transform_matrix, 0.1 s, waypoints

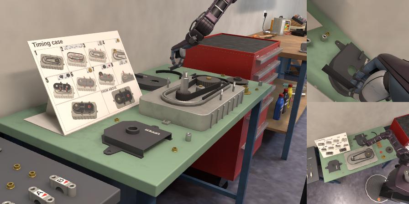R 519 -376 125, 1 -1 -100, 70 -71 2, 2, tips 13 32 104, 20 45 105, 6 47 105, -8 35 50, -18 34 45. Base. Camera 978 997 455, -24 -91 -33, -97 23 7
matrix: 0.713 0.702 0.010 0.519 0.702 -0.712 -0.012 -0.376 -0.001 0.016 -1.000 0.125; gripper: 0.002; thumb: 0.013 0.032 0.104; index: 0.020 0.045 0.105; middle: 0.006 0.047 0.105; ring: -0.008 0.035 0.050; little: -0.018 0.034 0.045
base: 0.000 0.000 0.000

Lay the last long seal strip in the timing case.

matrix: 0.711 0.703 0.002 0.564 0.703 -0.711 0.001 -0.278 0.002 0.001 -1.000 0.134; gripper: 0.000; thumb: 0.014 0.037 0.102; index: 0.019 0.042 0.104; middle: 0.005 0.044 0.104; little: -0.017 0.034 0.045
